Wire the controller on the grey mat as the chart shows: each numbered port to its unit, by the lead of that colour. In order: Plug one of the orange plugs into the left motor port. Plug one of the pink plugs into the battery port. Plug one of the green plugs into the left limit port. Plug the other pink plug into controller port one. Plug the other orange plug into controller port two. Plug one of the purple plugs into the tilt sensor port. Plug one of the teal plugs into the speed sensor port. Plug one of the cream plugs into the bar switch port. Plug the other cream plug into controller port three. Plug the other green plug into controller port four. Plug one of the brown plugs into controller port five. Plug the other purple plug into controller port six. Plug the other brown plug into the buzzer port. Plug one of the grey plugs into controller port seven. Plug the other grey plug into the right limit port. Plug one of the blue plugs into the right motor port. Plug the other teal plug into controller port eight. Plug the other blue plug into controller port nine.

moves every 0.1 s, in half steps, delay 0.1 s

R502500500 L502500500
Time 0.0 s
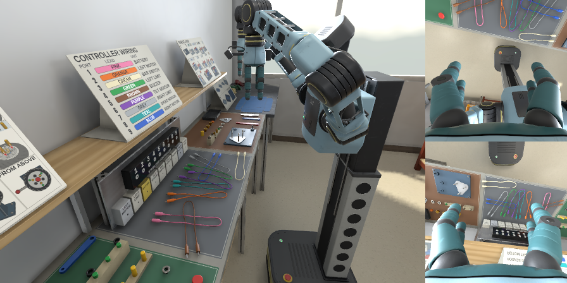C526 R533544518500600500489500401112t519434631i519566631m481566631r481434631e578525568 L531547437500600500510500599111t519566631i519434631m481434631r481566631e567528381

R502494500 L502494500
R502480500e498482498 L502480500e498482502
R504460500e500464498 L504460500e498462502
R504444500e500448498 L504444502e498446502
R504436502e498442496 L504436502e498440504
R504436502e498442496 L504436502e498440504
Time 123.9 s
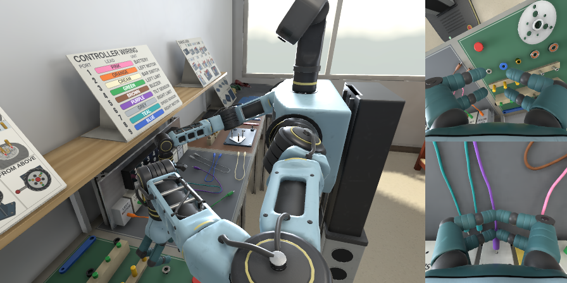C526 R447658460500600501472501404000t519496607i519505608m481507609r481493609e517589489 L471622346500600501437500423026t519521609i519479609m481479609r481521609e517561285

R493500504
R493494504
R491492505
R489490505
R485492506
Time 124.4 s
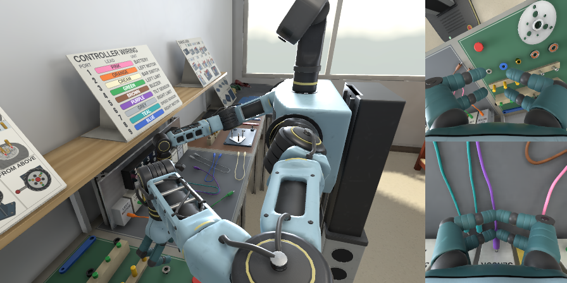C526 R445658460500600501472501404000t519496607i519505608m481507610r481493609e516589486 L471622346500600501437500423026t519521609i519479609m481479609r481521609e517561285

R483492507
R481494508
R479496508r500516486
R476496509
R474498512
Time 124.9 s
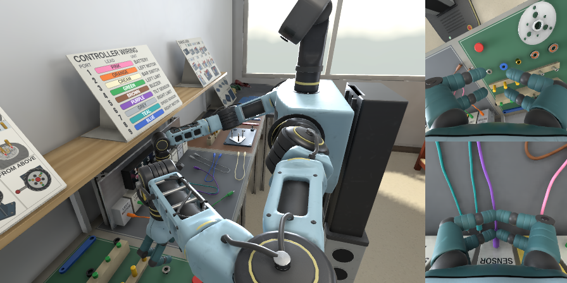C526 R443657461500600501472501404000t519496607i519505608m481507610r481493610e514588484 L471622346500600501437500423026t519521609i519479609m481479609r481521609e516560285

R474498512r500516485
R499502502500500500500
R499500504
hold
Rt500509493
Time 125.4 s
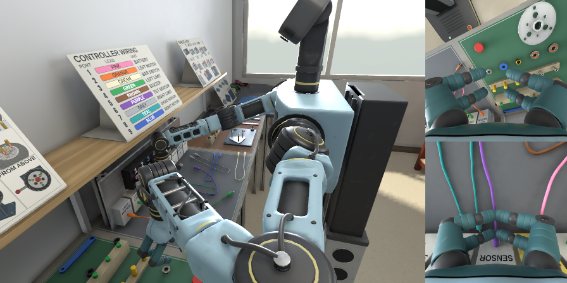C526 R442657461500600501472501404000t519496607i519505608m481507609r481493610e514587483 L471622346500600501437500423026t519521609i519479609m481479609r481521609e516560285

hold
hold
R501500504
R503498503t500505495i500490491m500488488r500512488
R505496503t500495499i500502497m500500495r500501495
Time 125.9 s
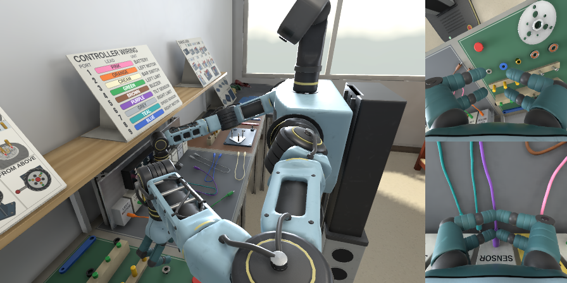C526 R442657461500600501472501404000t519496607i519505608m481507610r481493610e514587483 L471622346500600501437500423026t519521609i519479609m481479609r481521609e516560285

R511490501t500489501i500513501m500511499r500489499
R522478496t500486502i500515502m500514500r500486500
R539470491t500488502i500513503m500514502r500486502
R568472482m500507501r500493501
R595478476
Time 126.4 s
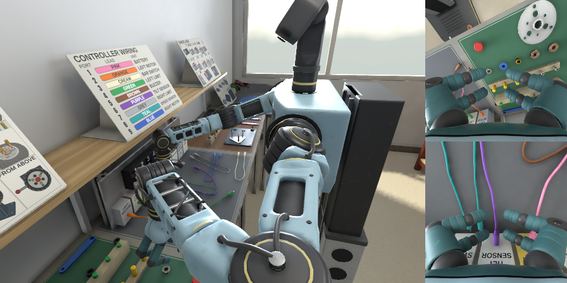C526 R446653460500600501472501404022t519481609i519519609m481520609r481480609e516588488 L470622346500600501437500423026t519521609i519479609m481479609r481521609e517561285

R616484476
R626482482498498499500
R617466501498496499500
R601448524499494498500e558486575
R577430548499492498500
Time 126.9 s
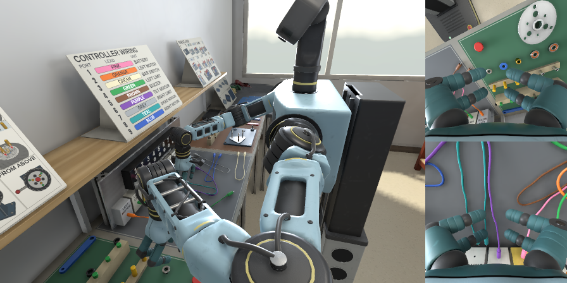C526 R467649457499600500473500404026t519479609i519521609m481521609r481479609e527592502 L471622346500600501437500423026t519521609i519479609m481479609r481521609e517561285

R555424565501492496500
R527436569499490496500
R501456566499490496500
R467492558499490498500
R437524548501492498500
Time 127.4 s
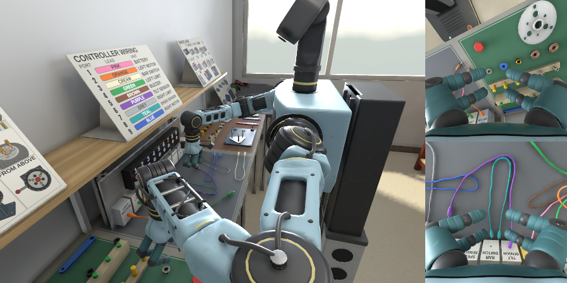C526 R475637469499600500479500402026t519479609i519521609m481521609r481479609e536586514 L471622346500600501437500423026t519521609i519479609m481479609r481521609e517561285

R420562538502492499500
R412588532
R409584531501496502500
R409564529
R428542523
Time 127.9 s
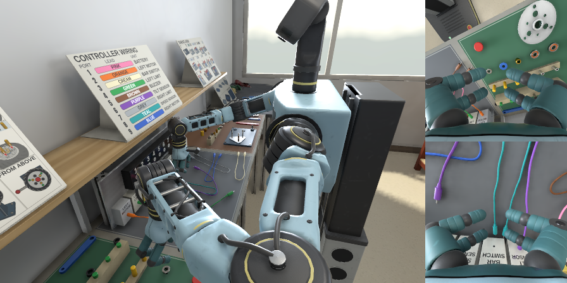C526 R458649476502600500484500401026t519479609i519521609m481521609r481479609e529587507 L470622346500600500437500423026t519521609i519479609m481479609r481521609e517561285

R450530515
R476518509
hold
hold
hold
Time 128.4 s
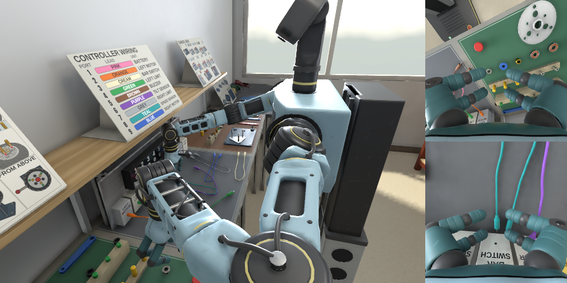C526 R450654479500600500484500401026t519479609i519521609m481521609r481479609e523588499 L470622346500600501437500423026t519521609i519479609m481479609r481521609e517561285

hold
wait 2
R502514499501498502500t500501499i500498499m500498499r500502499
R502530499501498504500t500505497i500492496m500493496r500507496
R503548497500498506500t500501499i500498499m500498499r500502499
R504556499501498510500t500505498i500493496m500493496r500507496
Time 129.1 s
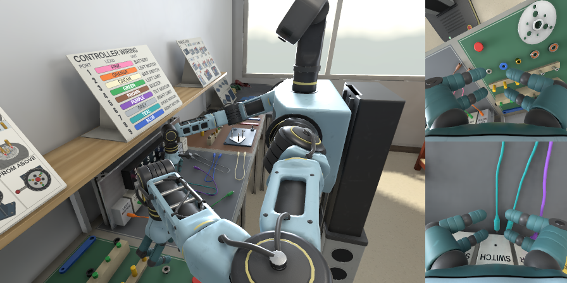C526 R449656479500600500485500401022t519480608i519519608m481519608r481481608e523588499 L471622346500600501437500423026t519521609i519479609m481479609r481521609e517561285

R504554499t500502502i500500502m500499502r500501502
R502544501502498508500t500502500i500496499m500497500r500503499
R502528501t500500502i500501503m500501503r500499503
Rt500502499i500497499m500497499r500503499
Rt500500501i500502502m500501502r500499502
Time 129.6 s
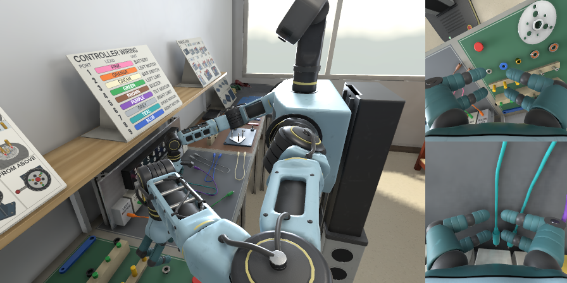C526 R449666479495600501486501401014t519484608i519514607m481515607r481485607e524592498 L471622346500600501437500423026t519521609i519479609m481479609r481521609e517561285

hold
hold
Rt500504501i500496501m500496501r500504501
Rm500495500
Rt500505500i500495500m500495500r500505500
Rt500505500i500495500m500495500r500505500
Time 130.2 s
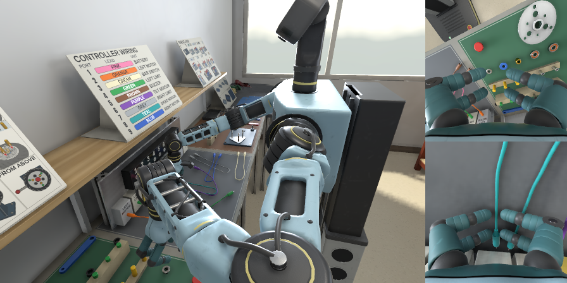C526 R449667479494600501486501401010t519487609i519513609m481513609r481487609e524593498 L471622346500600501437500423026t519521609i519479609m481479609r481521609e517561285

Rt500505500i500495500m500495500r500505500
Rt500505500i500495500m500499500r500501500
Rt500501500i500499500m500499499r500501499
Rt500503498i500496497m500494496r500506496
hold
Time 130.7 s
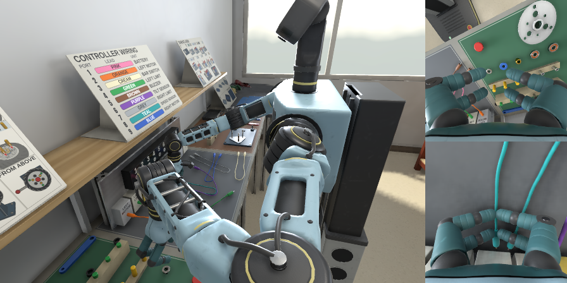C526 R449666479494600501486501401000t519493610i519507609m481509610r481490610e524593498 L471622346500600501437500423026t519521609i519479609m481479609r481521609e517561285

hold
hold
hold
R512498499
R522496496
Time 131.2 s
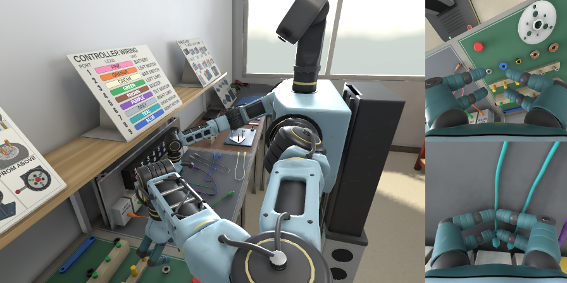C526 R449667479494600501486501401000t519493609i519507609m481508609r481492609e524593498 L471622346500600501437500423026t519521609i519479609m481479609r481521609e517561285

R531492493
R536488494i500496498
R543472491t500502498i500496497m500495497r500505497e525492536
R549452490i500495497m500494497r500506497
R561424486498502499500t500503498m500494496r500507496
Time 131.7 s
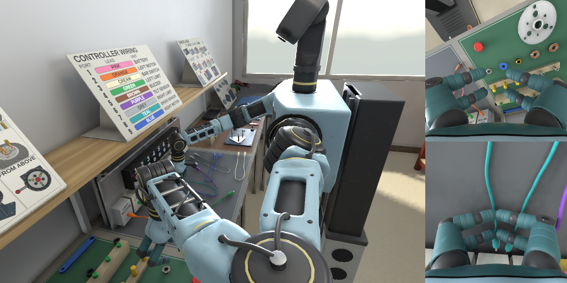C526 R455665477494600502486501401000t519494608i519506608m481507609r481492609e528593502 L470622346500600501437500423026t519521609i519479609m481479609r481521609e517561285

R570400483t500503498i500494496m500493495r500507495
R573378480498504499500t500504497r500508494
R572366481i500494495m500492494
R554354486499504496500i500493495r500509494
R536348489t500505497m500491493r500509493
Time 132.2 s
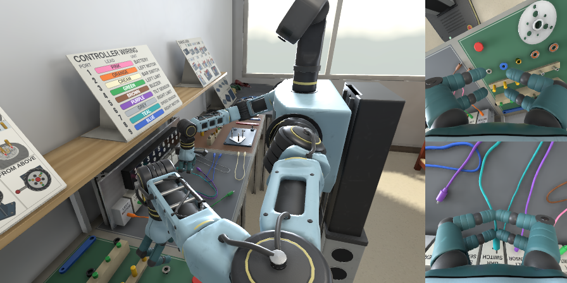C526 R467645474493600501484500401000t519494608i519505608m481507609r481493609e536588513 L471622346500600501437500423026t519521609i519479609m481479609r481521609e517560285

R517342495500504494500t500505496i500492494m500490492r500510492
R507340496e471436507
R501338498501504502500t500505496i500491493m500489491r500511491e469418507
R499340496503504510500t500506496e476400511
R497340497505504515500t500506495i500490492m500488490r500512490e485386513
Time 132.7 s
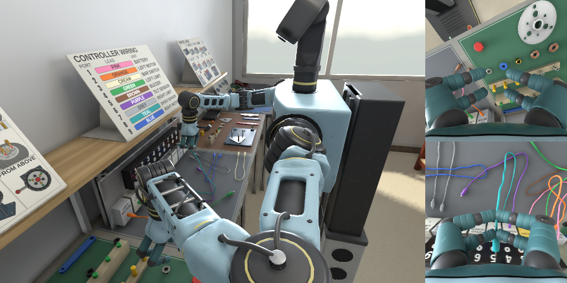C526 R471615472495600501482500402000t519494608i519505608m481507609r481493609e534577517 L470622346500600500437500423026t519521609i519479609m481479609r481521609e517561285

R498340499506504519500e491384511
R498340501506504519500t500507495i500489491m500487489r500513489e499380504
R501342504504504522500e506388500
R508346512504504522500t500507494i500489490m500486488r500514488e520396503
R516348527504504522500t500508494i500488490e535404506
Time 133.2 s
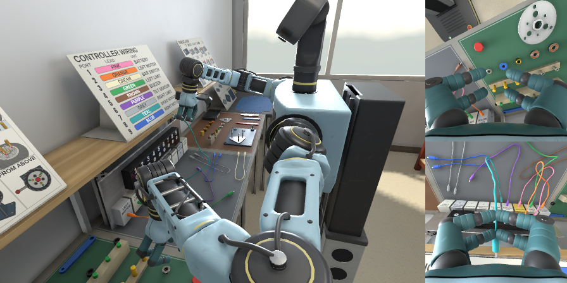C526 R470583472482598505479501402000t519495607i519505608m481507609r481493609e533554519 L471622346500600500437500423026t519521609i519479609m481479609r481521609e517561285

R530354543504504522500i500488489m500485487r500515487e551412512
R538362558504504522500r500515486e561432517
R547378574504504522500e567456522
R553398589506504519500e577472527
R559428608505504517500e594492535
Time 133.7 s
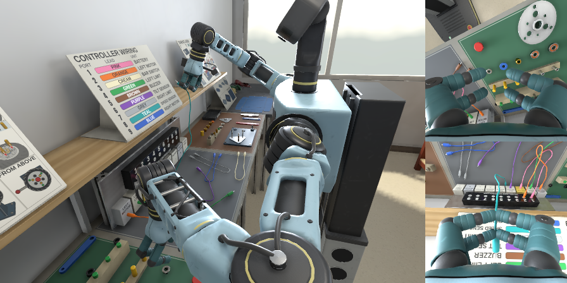C526 R475554480467594509476501403000t519495607i519505607m481507609r481493609e543538522 L471622346500600501437500423026t519521609i519479609m481479609r481521609e517561285

R563454623505504515500e606514540
R567478635505504515500e612536540
R569490640505502517500e612548534
R567496643505502517500e610554526
R566498639505502515500e607552516
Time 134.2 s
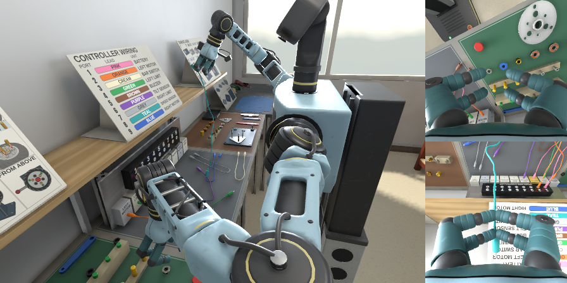C526 R487544504456589512474500403000t519495607i519505607m481507609r481493609e564541529 L471622346500600501437500423026t519521609i519479609m481479609r481521609e517561285

R560500626505504515500
R553498607504504513500
R541500582505502509500
R530498558504502505500
R516500533
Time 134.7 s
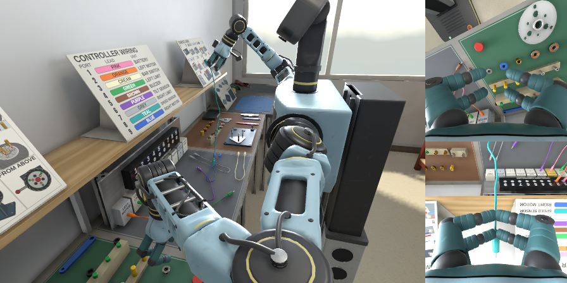C526 R498544529447584514473499404000t519495607i519505607m481507609r481493609e582550531 L471622347500600500437500423026t519521609i519479609m481479609r481521609e517561285

hold
R503500503
hold
R504498499
hold
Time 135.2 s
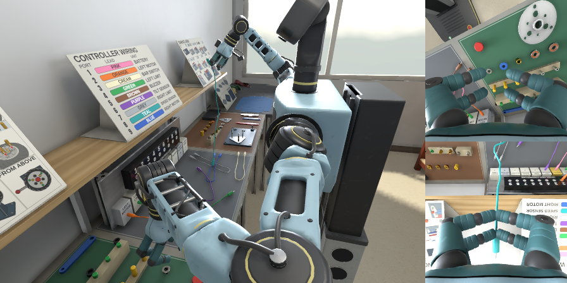C526 R499544533447583516472500404000t519495607i519505607m481507609r481493609e584551531 L471622347500600500437500423026t519521609i519479609m481479609r481521609e517561285

hold
hold
R503498497
hold
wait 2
R502480491
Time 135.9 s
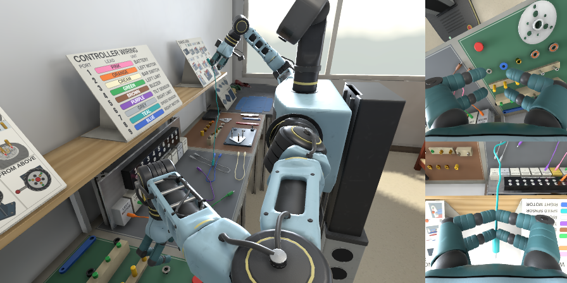C526 R500544533447583516472500404000t519495607i519505607m481507609r481493609e584551531 L471622347500600500437500423026t519521609i519479609m481479609r481521609e517561285

R502462485
R503452480
R508460483
R514482490500500500500
R518508497
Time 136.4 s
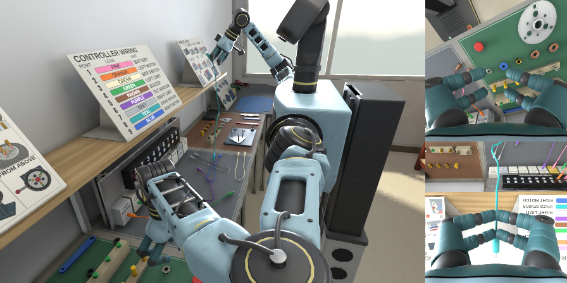C526 R500537530447583516472500404000t519495607i519505607m481507609r481493609e580548531 L470622347500600500437500423026t519521609i519479609m481479609r481521609e517561285

R518540505
R514566504
R504580480499500498500
R495586449499500496500
R486592417498500492500
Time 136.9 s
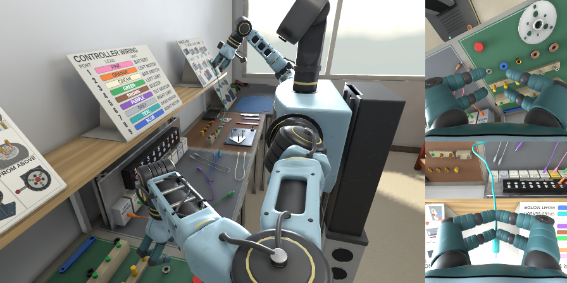C526 R502547529447583516472501404000t519495607i519505607m481506609r481493609e586552530 L471622347500600500437500423026t519521609i519479609m481479609r481521609e517561285

R480600397497500488500
R478606390494500485500
R477610388493498483500
R475612388493498483500
R472614391492498481500
